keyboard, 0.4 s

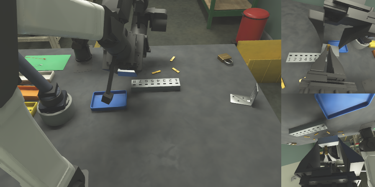R -61 370 496, 11 73 67, -99 1 15, 60. L -44 343 526, -13 46 -88, -99 0 15, 7. Camera 458, -4 68 73, 100 5 0

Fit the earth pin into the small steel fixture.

R> x10 L> d1 f5 e3 x5
